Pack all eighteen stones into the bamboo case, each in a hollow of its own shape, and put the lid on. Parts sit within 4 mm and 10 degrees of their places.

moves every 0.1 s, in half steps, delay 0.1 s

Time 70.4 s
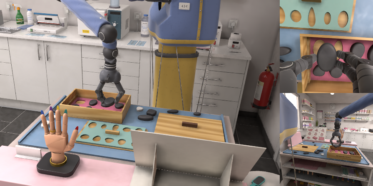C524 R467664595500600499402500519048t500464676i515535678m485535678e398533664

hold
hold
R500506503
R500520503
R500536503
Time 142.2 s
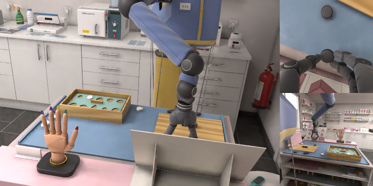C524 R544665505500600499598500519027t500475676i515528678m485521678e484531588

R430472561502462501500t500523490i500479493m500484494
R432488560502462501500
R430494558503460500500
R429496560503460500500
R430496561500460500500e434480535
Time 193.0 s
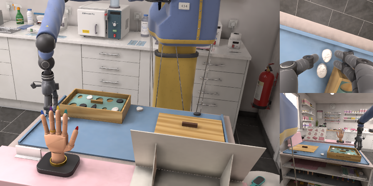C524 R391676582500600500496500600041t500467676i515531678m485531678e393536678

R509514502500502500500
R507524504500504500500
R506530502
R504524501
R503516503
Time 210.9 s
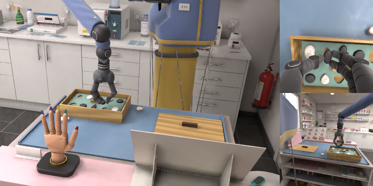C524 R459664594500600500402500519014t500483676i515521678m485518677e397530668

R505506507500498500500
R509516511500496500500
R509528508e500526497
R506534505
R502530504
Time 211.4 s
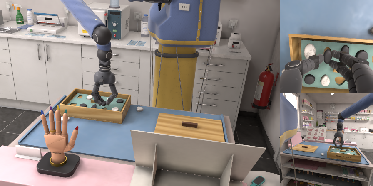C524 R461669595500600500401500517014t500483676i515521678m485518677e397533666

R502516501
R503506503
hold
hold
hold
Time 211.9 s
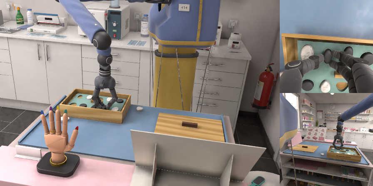C524 R461672595500600500402500517014t500483676i515521678m485518677e397534666

Rt500516493i500487496m500488496
Rt500505498i500495499m500496499
Rt500499500i500501500m500501500
Rt500498500i500502500m500502500
Rt500497500i500503500m500503500
Rt500496500i500504500m500504500
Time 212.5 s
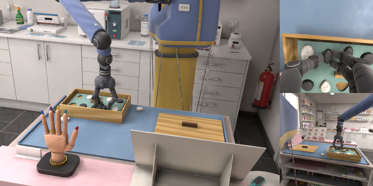C524 R461672595500600500402500517019t500481676i515523678m485520677e397534666

Rt500492500i500504500m500505500
Ri500502500
Rt500495500m500503500
hold
hold
R502484501
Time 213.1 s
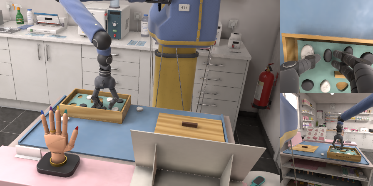C524 R461672595500600500402500517031t500472676i515527678m485526678e397534666

R505472504
R522464511500504500500
R542464519500512500500
R558474525500522500500
R566484528500532500500
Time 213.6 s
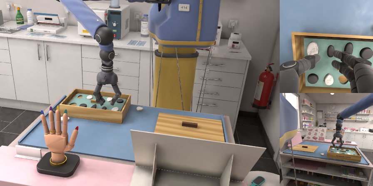C524 R466665598500600500403500523032t500472676i515527678m485526678e398533665

R566490528500536500500
R566494528500536500500e516496466
R566496528500536500500
R566496528500536500500
R564498530501536498500
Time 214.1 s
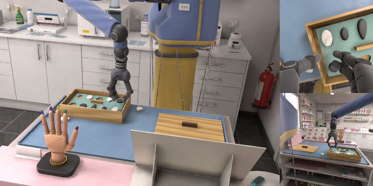C524 R484664605500600499416500554032t500472676i515527678m485526678e402533656

R564498527501536498500
R566498528501538498500
R566498528500536500500e527502454
R561502527500534500500
R557512523500532500500
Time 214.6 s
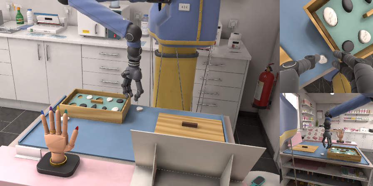C524 R500664612499600500439500579032t500472676i515527678m485526678e410534643

R544532520501530498500
R531548514501524498500
R516546509500514500500
R509534505498506499500e504514495
R505516504498502499500e497504503
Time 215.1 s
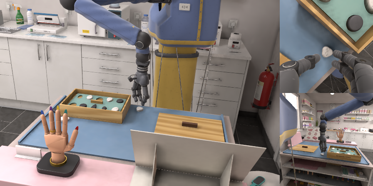C524 R509674615499600500456499590032t500472676i515527678m485526678e416540635

Re496506507
hold
hold
R502506501t500495500i500505500m500505500
R503516500t500494500i500506500m500507500
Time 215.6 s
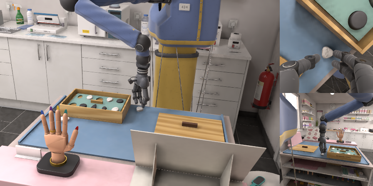C524 R509676616500600500457500590032t500472676i515527678m485526678e416541635

R503526500
R503530500500502500500
R502526501
R500516503
R500506503
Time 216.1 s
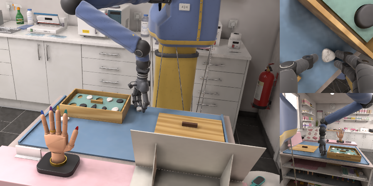C524 R509683615500600500458500591044t500466676i515533678m485533678e417545634

hold
hold
Rt500504500i500496500m500496500
hold
hold
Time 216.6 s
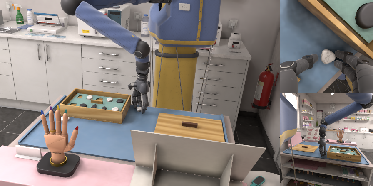C524 R509684615500600500458500591041t500468676i515532678m485531678e417545634

R503500503t500504500m500496500
Rt500504500i500495500m500496500
Rt500504500i500500501
Rt500505500m500496500
Rt500505500m500496501
Rt500504500
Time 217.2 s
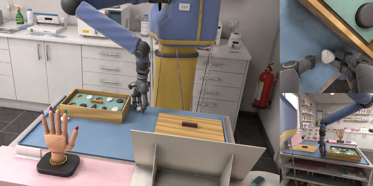C524 R509684615500600500458500591032t500474676i515532678m485525678e418545634

Rt500505500m500496500
Rt500504499i500495499m500497499
Rt500512495i500488497m500490496
Rt500520491i500481494m500484494
Rt500521491i500480494m500483494
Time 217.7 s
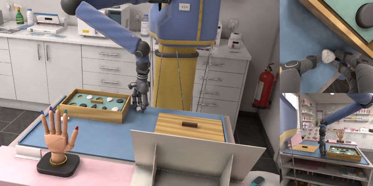C524 R509684615500600500458500591027t500477676i515531678m485522677e417545634

R502492501t500520492
R502478501i500480495
R500458503500504500500t500518493i500482495m500487496e487474512
R497440503500512500500t500514495i500486496m500491497
R493436505500522500500t500515495i500485496m500490497
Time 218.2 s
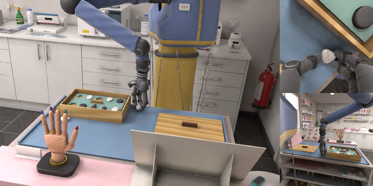C524 R509678615500600500460500592025t500478676i515530678m485520677e416541636

R488446505500532500500t500517493i500483495m500488496
R486458504500538500500t500520492i500482495m500487495
R487468502500538500500t500521491i500481494m500486495
R483474504502538501500e482486524
R482478505502538501500e482490527
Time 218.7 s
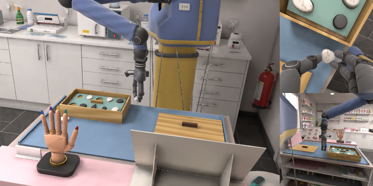C524 R506667616501600500487500599025t500478676i515530678m485520677e411537641

R479480506500538500500e481490534
R476482506500540500500e478492537
R475486507500540500500
R475488507500538503500
R475490507500538503500
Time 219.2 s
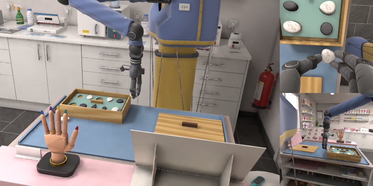C524 R498662617501600500527500596025t500478676i515530678m485520677e405534650

R475492504500538500500
R473494506500538500500
R472494507500538500500
R473494506500538500500
R473496506500538500500
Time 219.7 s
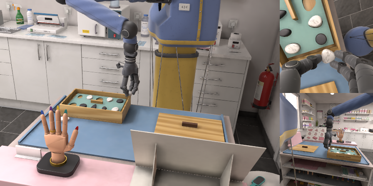C524 R491661618500600500556500583025t500478676i515530678m485520677e401535658

R473496506499540502500e482498535
R472496507499540502500e483498538
R473496506500538500500e483498538
R473496506500538500500
R473496506502538501500
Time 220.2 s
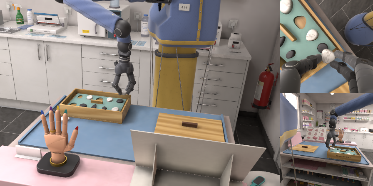C524 R483661619500600500585500553025t500478676i515530678m485520677e396535669

R474498509502538501500
R474498509500538500500
R472498507499538502500
R473496506499540502500
R473496506500540500500
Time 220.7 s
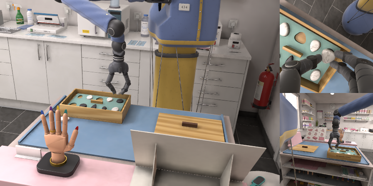C524 R475661621500600500598500520025t500478676i515530678m485520677e393536677

R473498506500538500500
R472500507500538500500
R473500506500538500500
R473498506500538500500
R473498506499538502500
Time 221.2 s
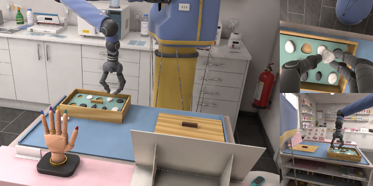C524 R467662622500600500599500483025t500478676i515530678m485520677e390537686

R472498507499540502500
R472500507500540500500
R471500506500538500500
R466500508500536500500
R460502510500534500500
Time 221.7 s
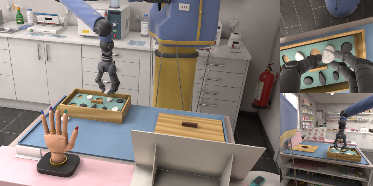C524 R460662623500600500588500452025t500478676i515530678m485520677e389537693

R460502510500526500500
R462502509499516502500
R473500506499508502500
R489498504
hold
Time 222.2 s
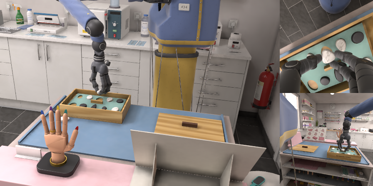C524 R449663625500600500576500435025t500478676i515530678m485520677e387537703

hold
R500502503500504500500
R499508504500508500500
R499516504500512500500
R503524503500512500500
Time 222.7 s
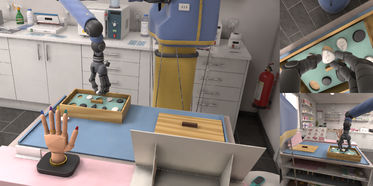C524 R449665625500600500574500432025t500478676i515530678m485520677e387538702

R503526503
R502524501
R502516501
R502510504
R503504503
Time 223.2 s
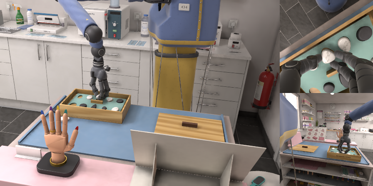C524 R449671625500600500570500429025t500478676i515530678m485520677e388538699

hold
hold
hold
Rt500510497i500490498m500493498
Rt500499500i500499500m500499500
Rt500499500i500501500m500501500
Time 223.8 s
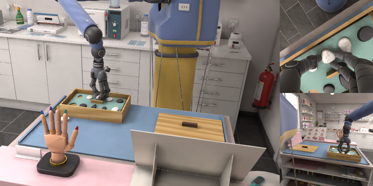C524 R449672625500600500570500429026t500477676i515531678m485521677e388538699

Rt500498500i500503500m500503500
Rt500497500i500504500m500504500
Rt500488500i500510500m500514500
Rt500488500i500508500m500513500
Rt500490500i500503500
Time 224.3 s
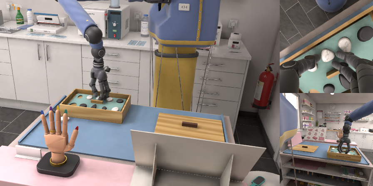C524 R449672625500600500570500429041t500469676i515537678m485528677e388538699

Ri500498500m500505501
hold
R502490501
R502476501m500501500
R491466489500498500500
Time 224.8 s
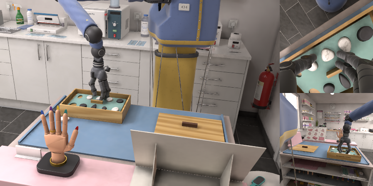C524 R449670625500600500570500429052t500462676i515537678m485536678e387538700

R474466469500494500500
R456474448500484500500
R442482433502472501500
R434488423500464503500
R436490422499462502500e506492463
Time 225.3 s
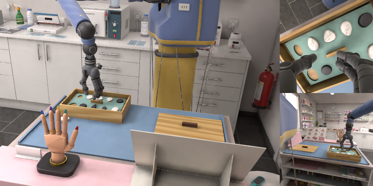C524 R436665610500600501582500443052t500462676i515537678m485537678e388537696

R437490423499460502500e507490458
R437492426499460502500e508492454
R437496426499460502500e510494453
R436494425499460502500e514494448
R440496429499464502500e515494444
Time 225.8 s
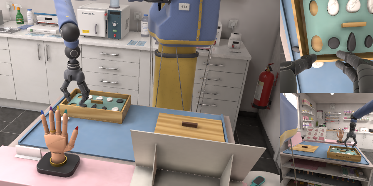C524 R418664589501600501597499478052t500462676i515537678m485537678e391535684

R448502438499468502500
R459516453499474502500
R477536472499480502500
R489546488497488503500
R497542497497494503500
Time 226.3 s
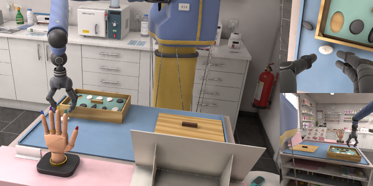C524 R408671577500600501600500500052t500462676i515537678m485537678e394536673

R502526501
R503508503
hold
hold
R503498503
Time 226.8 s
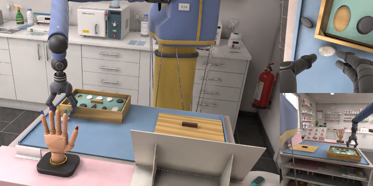C524 R408675577500600500600500501052t500462676i515537678m485537678e395537672

R502502504t500494500i500505500m500505500
R498510506
R498520506
R499532504
R500532503
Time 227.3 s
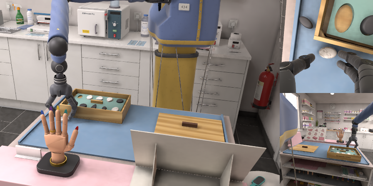C524 R407680578500600500600500501062t500457676i515541678m485541678e395538671

R502524504
R502510504
R502502504
hold
hold
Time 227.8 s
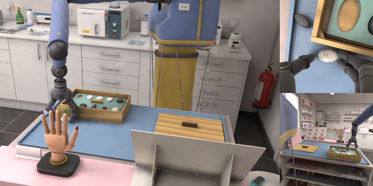C524 R407684578500600500600500500063t500457676i515542678m485541678e396539670

Rt500504500i500495500m500495500
hold
Rt500504500
Rt500504500i500501500m500495500
Rt500504500i500501500m500495500
Rt500504500m500495500
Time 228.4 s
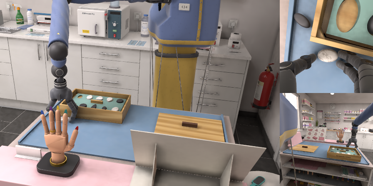C524 R407684578500600500600500501055t500462676i515541678m485539678e396539670

Rt500504500
Rt500504500
Rt500504500
Rt500504500
Rt500501500i500498500m500498500
Rt500503499i500496499m500495499
Rt500506498i500493499m500493499
